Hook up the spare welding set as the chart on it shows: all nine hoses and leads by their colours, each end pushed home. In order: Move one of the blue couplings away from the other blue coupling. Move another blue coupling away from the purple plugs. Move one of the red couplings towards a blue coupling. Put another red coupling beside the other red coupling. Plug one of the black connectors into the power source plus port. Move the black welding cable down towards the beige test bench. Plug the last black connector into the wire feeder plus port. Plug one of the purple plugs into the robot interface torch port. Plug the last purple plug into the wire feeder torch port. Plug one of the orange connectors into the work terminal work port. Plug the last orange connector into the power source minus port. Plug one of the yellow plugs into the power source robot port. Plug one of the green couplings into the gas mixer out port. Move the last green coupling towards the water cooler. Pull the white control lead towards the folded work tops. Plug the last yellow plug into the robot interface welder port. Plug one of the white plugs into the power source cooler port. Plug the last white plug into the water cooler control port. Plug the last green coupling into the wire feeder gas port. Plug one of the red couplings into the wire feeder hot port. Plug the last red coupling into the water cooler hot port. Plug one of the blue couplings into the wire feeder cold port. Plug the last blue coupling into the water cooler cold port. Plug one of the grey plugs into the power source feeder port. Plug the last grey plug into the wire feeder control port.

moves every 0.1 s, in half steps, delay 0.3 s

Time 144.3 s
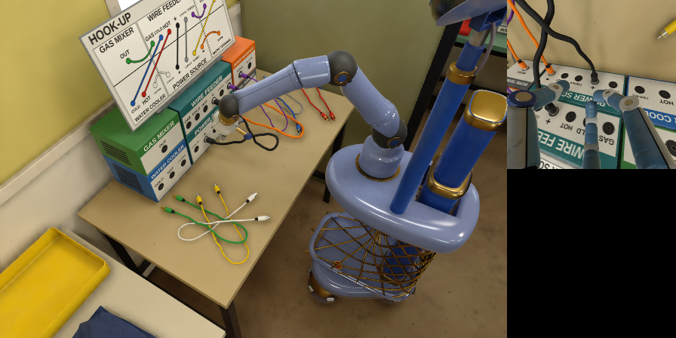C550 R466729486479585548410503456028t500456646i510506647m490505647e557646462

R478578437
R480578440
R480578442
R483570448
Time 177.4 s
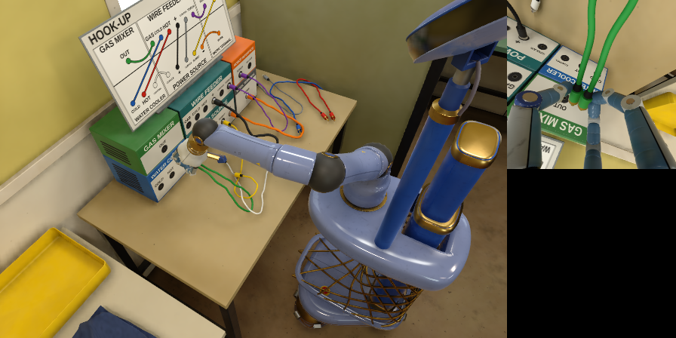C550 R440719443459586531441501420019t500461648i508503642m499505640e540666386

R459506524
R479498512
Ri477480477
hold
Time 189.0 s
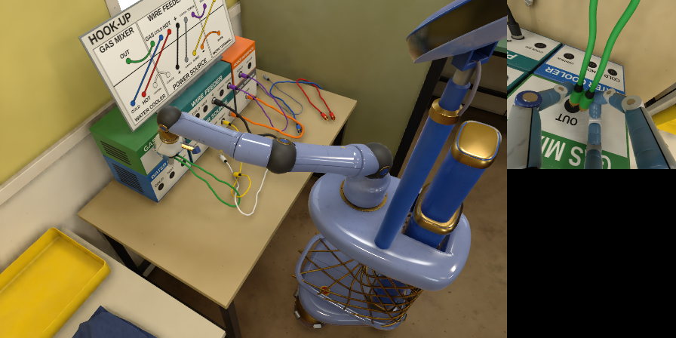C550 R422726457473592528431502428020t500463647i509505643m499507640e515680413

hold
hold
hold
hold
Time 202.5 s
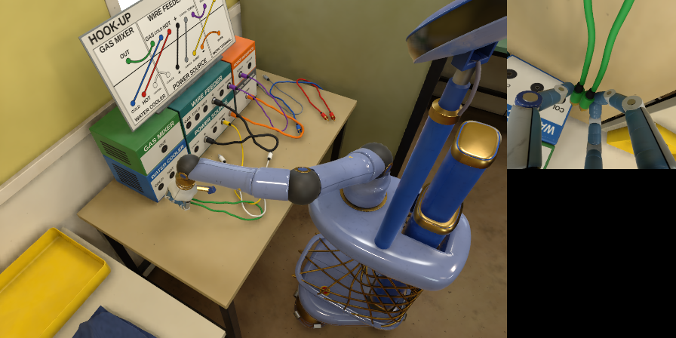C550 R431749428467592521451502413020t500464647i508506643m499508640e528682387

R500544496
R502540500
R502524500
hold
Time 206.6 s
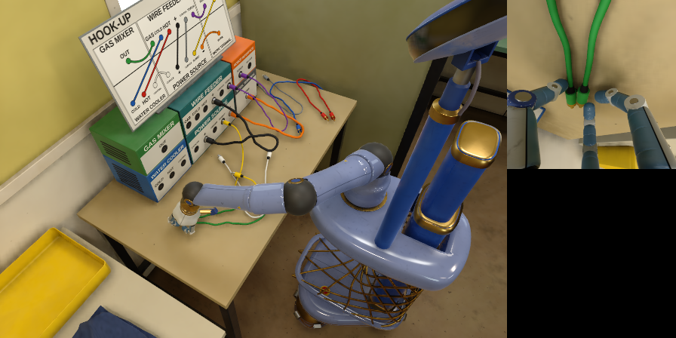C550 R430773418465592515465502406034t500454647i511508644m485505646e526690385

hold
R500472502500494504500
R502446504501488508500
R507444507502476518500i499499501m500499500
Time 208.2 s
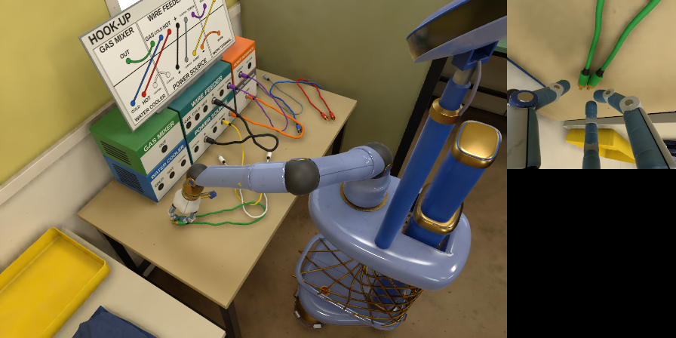C550 R429764421463593503494501400028t500457647i510506647m489506647e527677392

R495524512500490482500
R497522510
R499514512
R498512518
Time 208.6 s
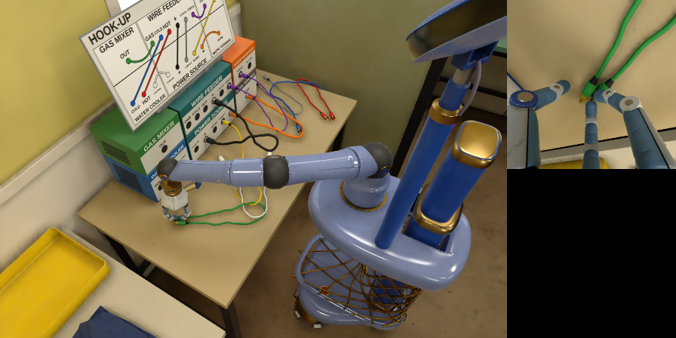C550 R427768425491600500510501400028t500457647i510506647m489506647e511694409

R498514522i503500502m501500499
R496518522500502500500i505500503m502502499
R496518520500508498500i506502504m503504500
R496518520500516498500i508504505m503505500
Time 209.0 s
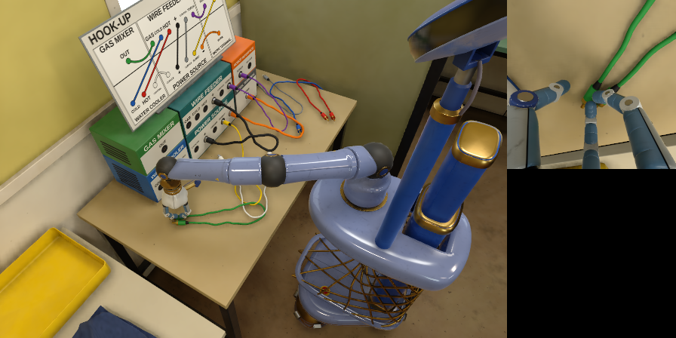C550 R426770428493600499511500401027t500457647i509505645m489505647e510696413

R498518522500520500500i508505505m503506501
R498518522500522500500
R496516518500522500500
R496510516502520500500i500501500m498498501
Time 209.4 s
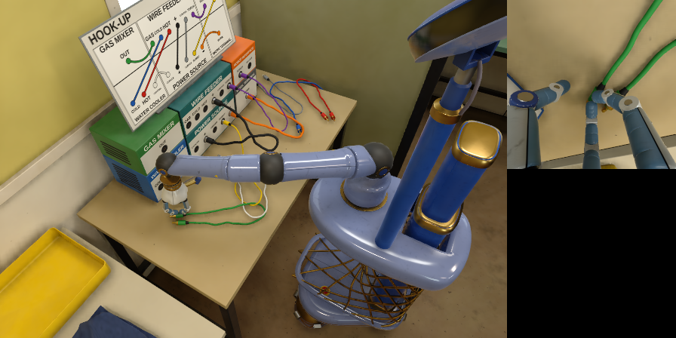C550 R426770432494600500503500400026t500457647i508504645m491506646e509697416

R501498512502514500500
hold
Ri498499499
hold
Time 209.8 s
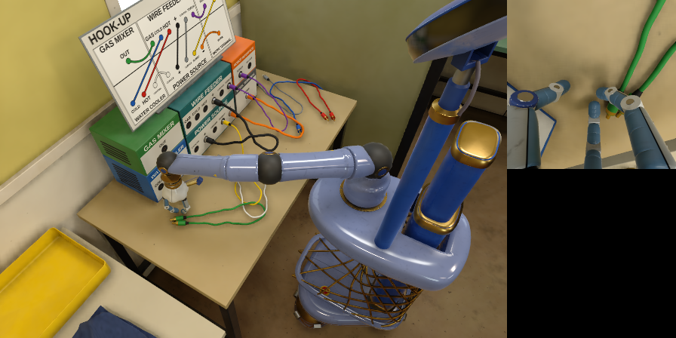C550 R425773436494600501488500401031t500457647i514508649m491508647e508699418

R500498500
R500482500
R500462496500498504500
R506460477500496516500
R515470455503494530500
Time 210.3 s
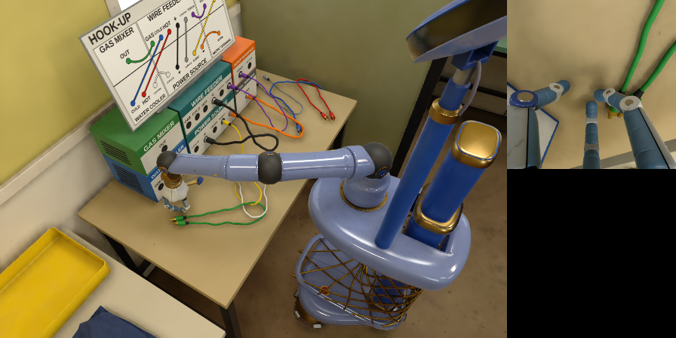C550 R425772437494600501487500401029t500457647i511506647m490506647e508699418

R522480440504492541500
R525484436505492547500
R524486442506492543500
R521488450504494537500
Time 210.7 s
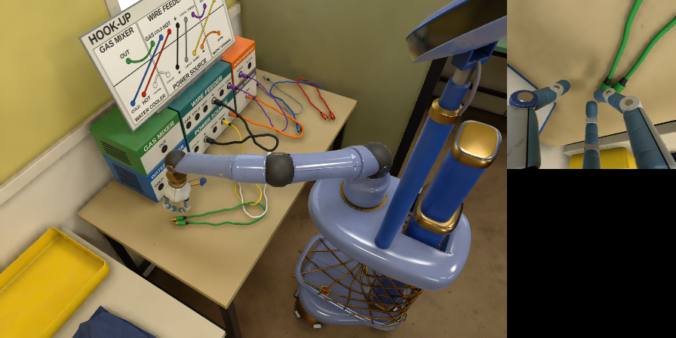C550 R426765430477597501491499400029t500457647i511506647m490506647e514688407

R515494469502496522500
hold
hold
R500500500500500500500
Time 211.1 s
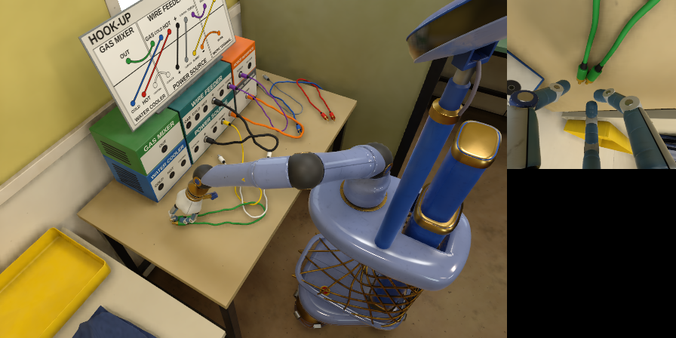C550 R430762419451587501496500400028t500457647i511506647m490506647e529672392

R500498498
R498500502500498496500
R491506509500492482500
R484512518500486466500
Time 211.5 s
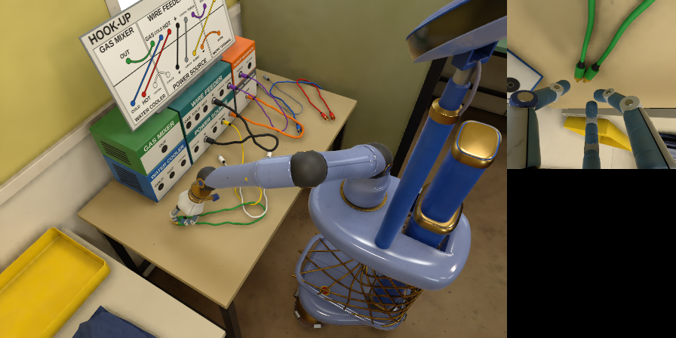C550 R431762418448586501497500400028t500457647i511506647m490506647e531670392

R479518528503480452500
R479522530506478446500
R483526526505482456500
R490526519503488472500
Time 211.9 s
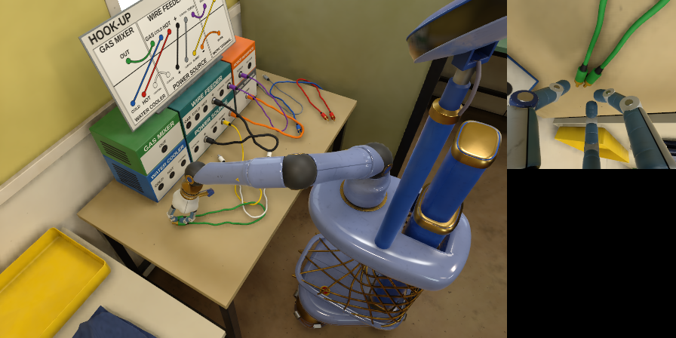C550 R429764420465594498505500400028t500457647i511506647m490506647e526676395

R497522514499494486500
R499518512
R497512514
R496510518
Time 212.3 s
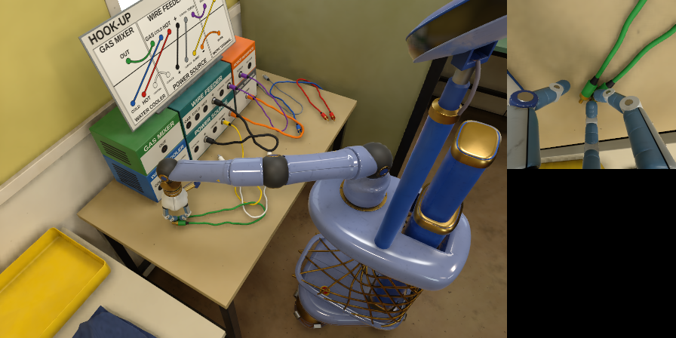C550 R426768425491600500516501401028t500457647i511506647m490506647e511693410

R496512520500502502500i502498501
R496514522500504500500i504497501m500499499
R496516524500510500500i506496502
R496514524502518500500i507495503m501498499
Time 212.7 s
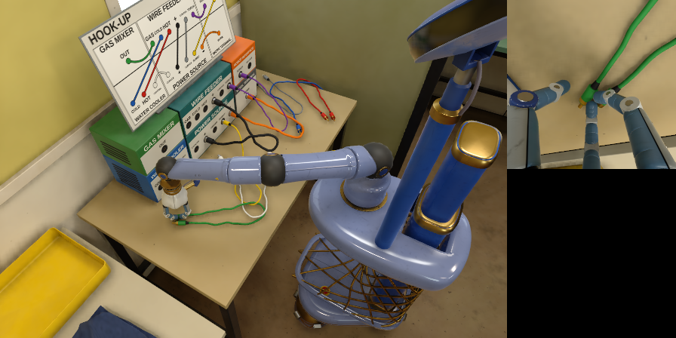C550 R426770428493600499516500401028t500457647i509507646m490506647e510696414

R496514524502520500500i509495504m502498499
R496514524500520500500i510495505m503499500
R495512526500522500500i513497505m501500501
R496512524502520500500i515500506m499501501
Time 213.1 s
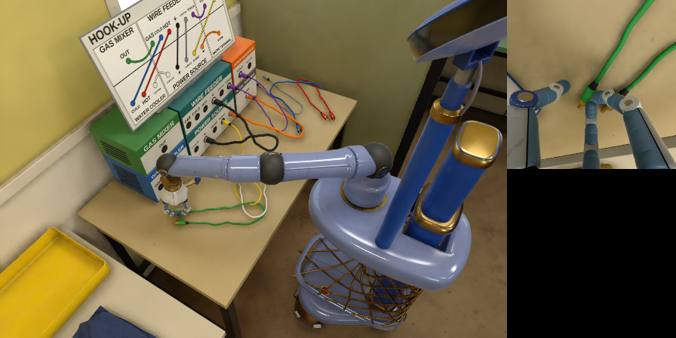C550 R425771432493600500507500400026t500457647i508505645m489505646e509697416

R496514516500512500500i518504506
R499514508500504500500i519508507
Ri519511507
Ri516510505
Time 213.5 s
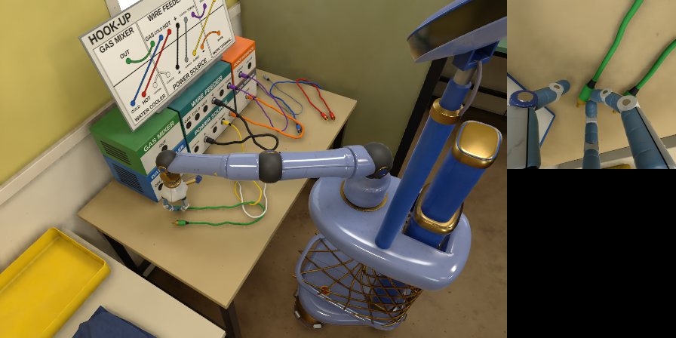C550 R425771436493600501493500400026t500457647i509502646m490505647e508698418

Ri493500498
Ri483495494
R500500498i485493495
hold
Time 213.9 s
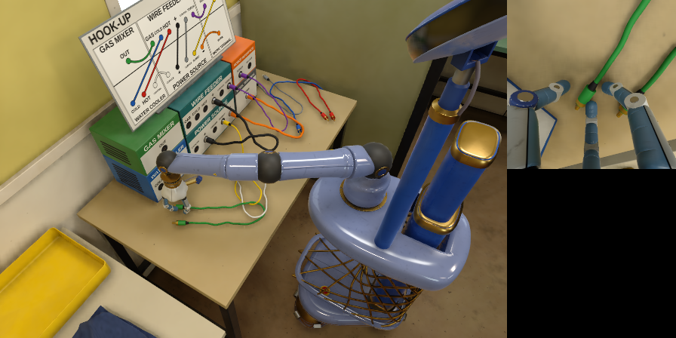C550 R425772437493600501492500400039t500457647i526513652m490506647e508699419

Ri498498499
hold
hold
R500502496501500512500
R504504496501502526500
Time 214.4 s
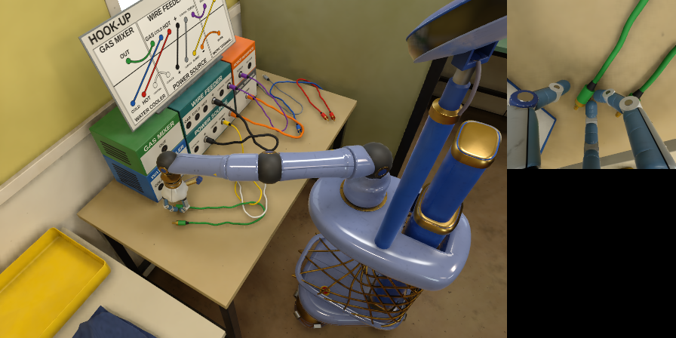C550 R425773436493600501492500400028t500457647i510506647m490506647e508699418

R509502495503502530500
R508502497503502530500
R506504499503502532500
R508504497505502533500
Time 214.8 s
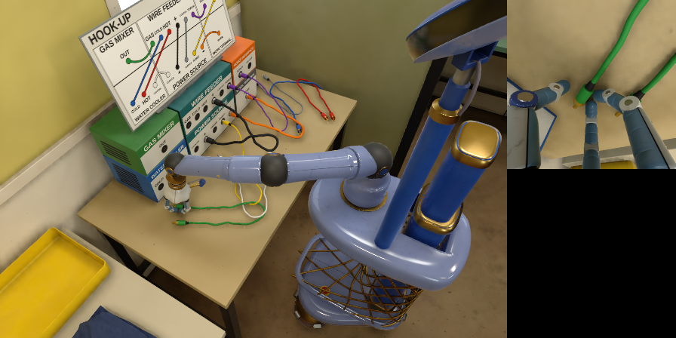C550 R425773436484599501492499400028t500457647i510506647m490506647e511693411

R508504497505502531500
R506504499503502526500
R506504501502502516500i503502501
Ri505503502
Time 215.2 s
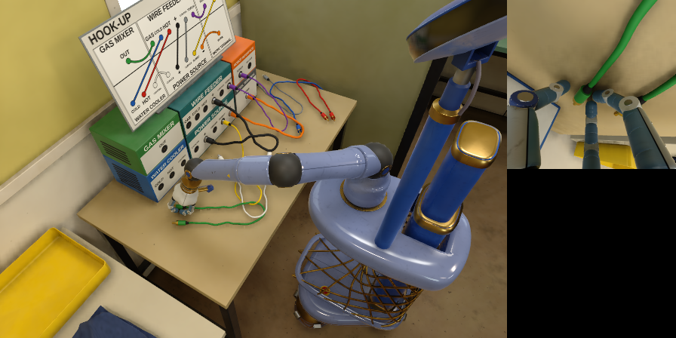C550 R426774435458591503491499400027t500457647i509505646m490506647e518683402

Ri508503503
Ri511504504
R500502500500500500500t500510500i506501504m505498499
Rt500514503i502500502
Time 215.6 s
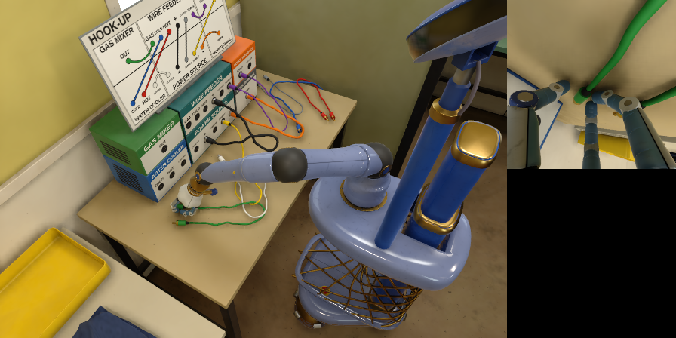C550 R426774435449586505490500401026t500457647i508506645m490506647e521678402

Rt500517501i497496500m504498499
Rt500519499i495494498
Rt500522496i493493497
R498502498t500522494i495495497
Rt500523493i494493496m503498498
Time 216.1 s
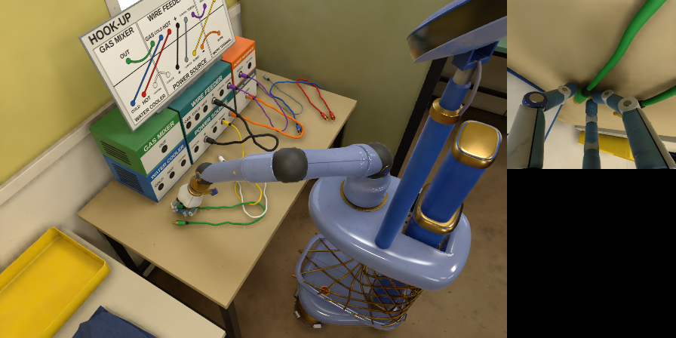C550 R426774435449586505490500401017t500467649i508505646m493504646e521677401

Rt500524491i494489493m505494496
Rt500526489i493484491m507490494
Rt500526488i494479490m508485492
Ri492478489m510481490
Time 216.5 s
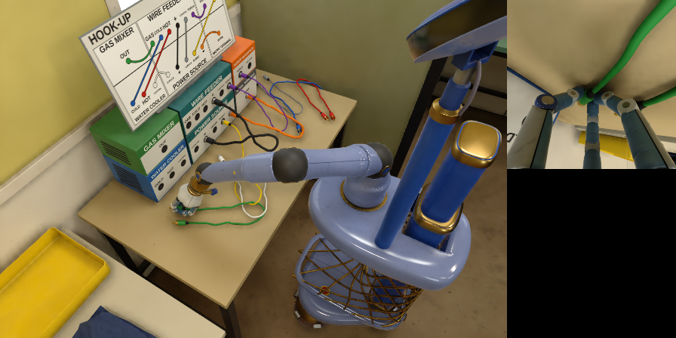C550 R426774435449586506490500401011t500480649i506508647m493507647e521677401

Ri490477487m510478488
hold
R498500498t500513494i495493496m505493496
R498478500t500526486i481485486m520485485
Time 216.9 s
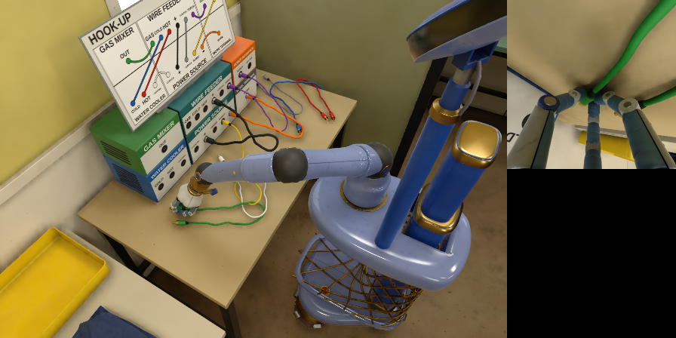C550 R426774435449586506490500401010t500481650i507508647m493508647e521677401

R500452500t500537476i470478471m531479470
R500436500t500540473i466475465m535475464
R500440500
R500464500
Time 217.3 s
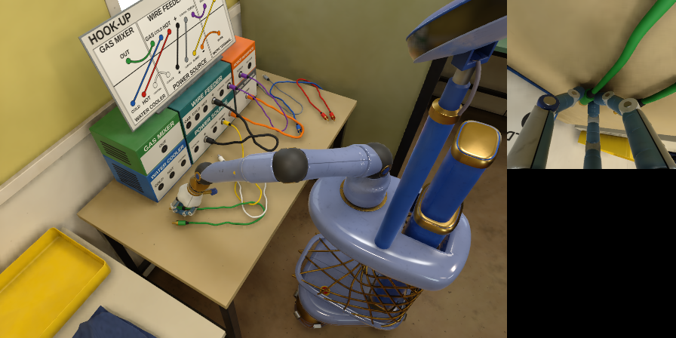C550 R426772435449586505490500401010t500481650i506509646m493508647e521677401

Ri468474465
hold
hold
hold
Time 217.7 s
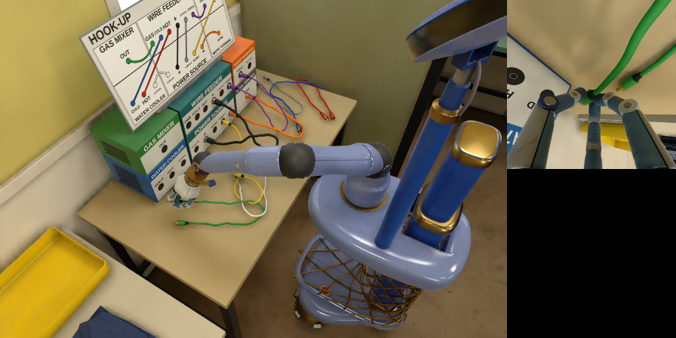C550 R426761435449586505490500401009t500482649i505509646m495509646e525672400

hold
R500500502
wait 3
R512472501500498502500
R524442500502494504500
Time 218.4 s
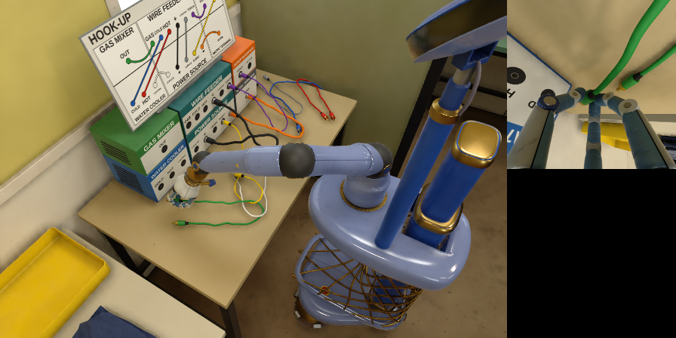C550 R426761435449586505490500401009t500482649i505509646m495509646e525672400

R538412502501492506500
R544392501501490508500
R548382501499488508500t500538475i468473465
R550382501499488506500
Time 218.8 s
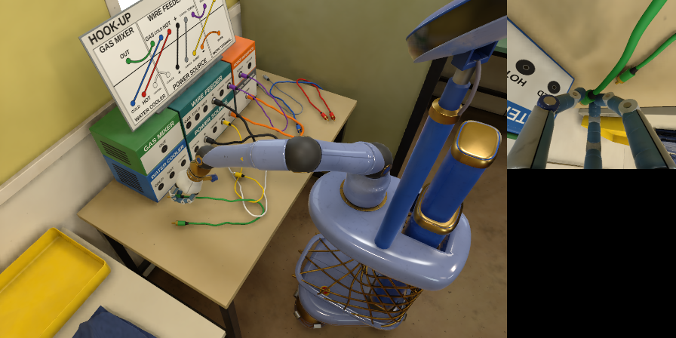C550 R430752435447584504493500400009t500482649i505509646m495509646e528666401

R548380501501488506500
R548380501501488506500
R548380503499486506500
R544380503499486506500
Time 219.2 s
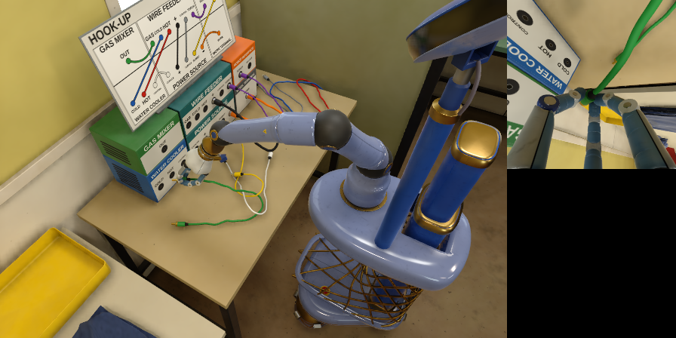C550 R439730435442581500500500400009t500482649i505509646m495509646e544649404

R544378503500486504500
R544376501500486504500i469472465m534475464
R542376500500486504500
R542378502500486504500e547484527
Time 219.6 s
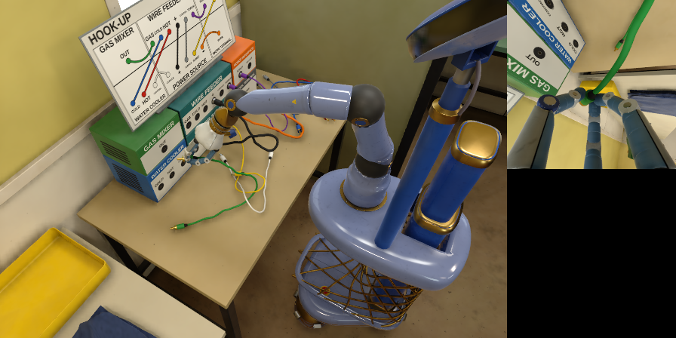C550 R450701435437577493512500401009t500482649i505509646m495509646e562637411

R542378502498486504500e535492510
R542378498498484504500e527496509
R542378500500484504500e517496514
R542378502500486504500e510496519
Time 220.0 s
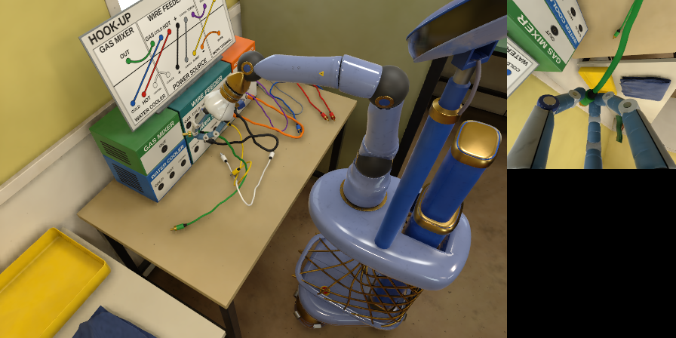C550 R459674435435575486522500402009t500482649i505509646m495509646e576631419

R542378502498486504500e503494530
R540382502498486504500e499492546
R534402502498488502500e497494552
R526428501498490502500e493498546
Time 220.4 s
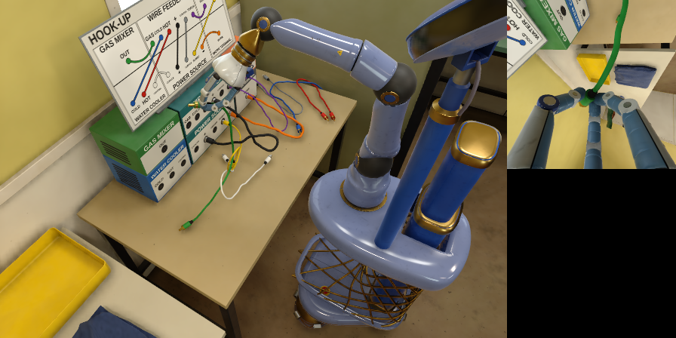C550 R468648435435573478532501405009t500482649i506508646m496509646e581630421

R514458499e495500528
R506484501
hold
hold
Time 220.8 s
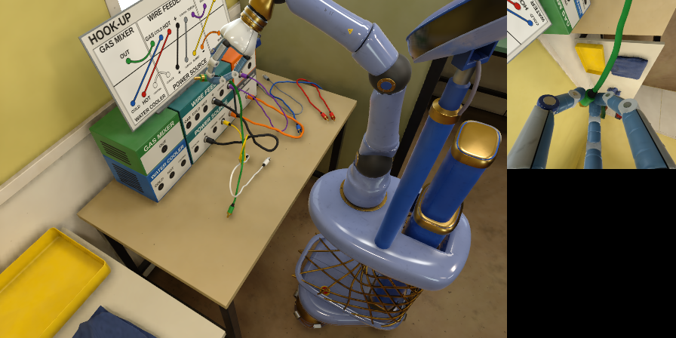C550 R474630435435571473539501408009t500482649i506508646m496509646e580629430

hold
hold
hold
hold
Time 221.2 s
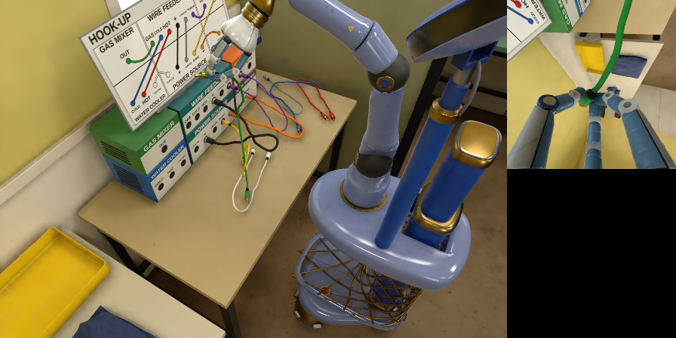C550 R475628435435571472540500408009t500482649i506508646m496509646e580629432

hold
hold
hold
hold
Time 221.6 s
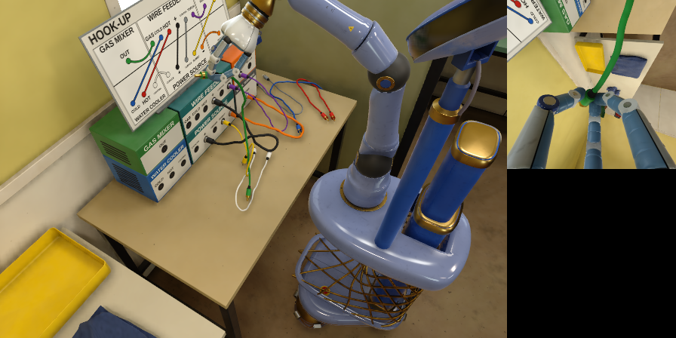C550 R475628435435571472540500408009t500482649i506508646m496509646e580629432

hold
hold
hold
hold
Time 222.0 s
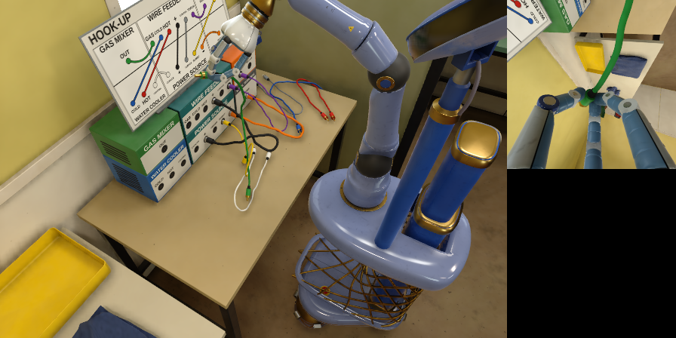C550 R475628435435571472540500408009t500482649i506508646m496509646e580629432

hold
R511486491495494508500
R522468484492490515500
R531454477490488521500i468472464m532475465
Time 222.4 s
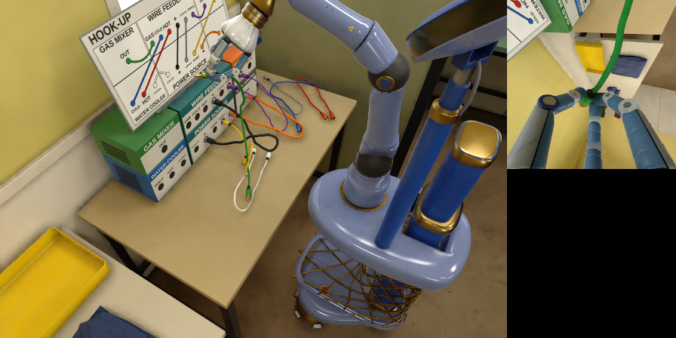C550 R475628435435571472540500408009t500482649i506508646m496509646e580629432

R535448475485486525500
R529444471483484528500
R520446464483482528500
R490462459486484521500e497502490
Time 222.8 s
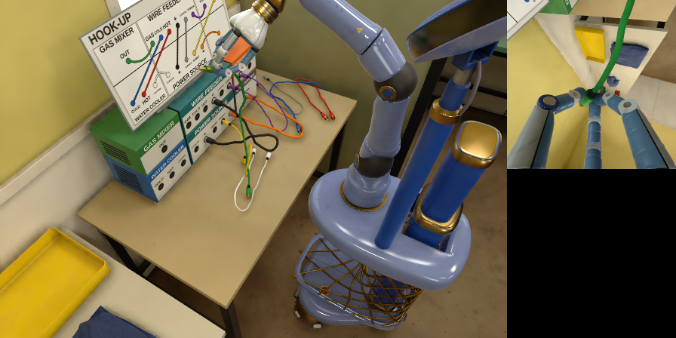C550 R479620431429560463546500411009t500482649i506508646m496509646e582630424

R454484455491488511500e485498512
R436500457495494506500e482496534
R437506463498496502500e483496545
R443506468e476498542
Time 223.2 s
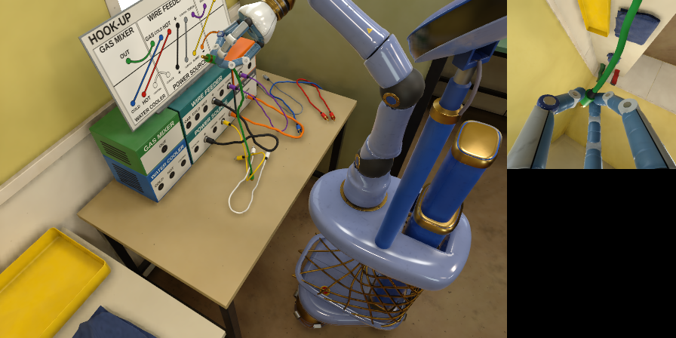C550 R480610422425543449556500417009t500482649i506508646m496509646e584631418

R447504470500498502500e466502519
R451502473500498502500e455508491
R448506475e442514476
R439510470500498500500
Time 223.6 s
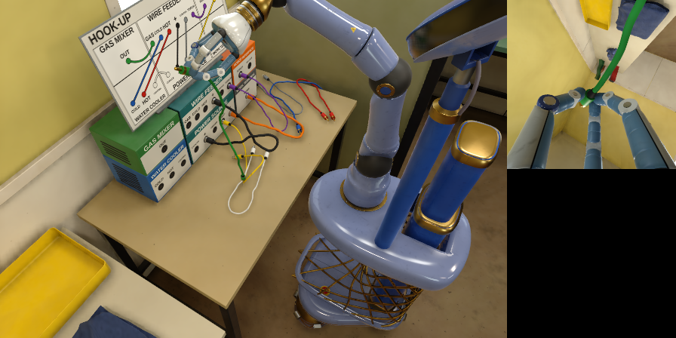C550 R467612414427541446559499419009t500482649i506508646m496509646e579630427

R427512462
R421522464500500500500
R427534468502502498500
R440552480505512494500
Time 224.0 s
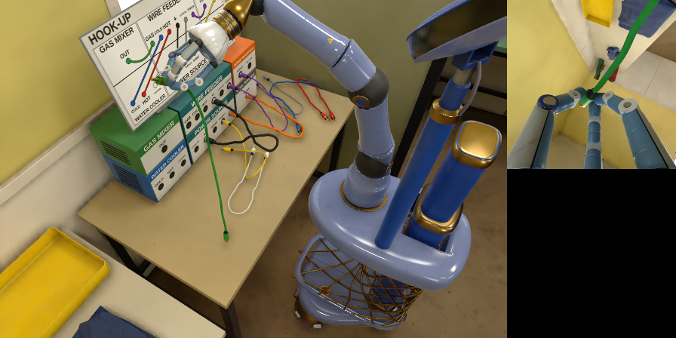C550 R455613407428541445561500420009t500482649i506508646m496509646e566633422

R453572491507520491500
R472582503507524489500
R486586515507528487500
R494588521508530485500
